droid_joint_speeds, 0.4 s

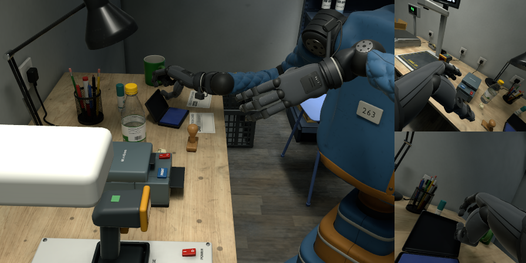R joints -28 32 34 128 -31 -69 83, 324 -661 78, 37 -62 -69, 10 -71 69, 5, tips 17 31 107, 25 63 109, 6 44 70, -13 40 62. L joints 99 7 -80 116 -141 73 -41, 431 -188 281, 6 -82 -58, -100 -7 1, 94, tips 17 9 123, 29 -101 125, 6 -102 125, -17 -101 121. Torso joints 334. Camera 1076 268 673, -60 -60 -53, -72 70 2

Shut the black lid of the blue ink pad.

[-0.11, 0.28, 0.20, 0.24, 0.79, -0.33, -0.45, 0.91, 0.000, 0.000, 0.000, 0.000, 0.000, 0.000, 0.000, -0.001, 0.006, 0.000, 0.000, 0.006, 0.00, 0.00, 0.00, 0.00, 0.00, 0.00, 0.00, 0.02, 0.000, 0.000, 0.000, 0.000, 0.000, 0.000, 0.000, 0.000, 0.000, 0.000, 0.000, 0.000, 0.002]
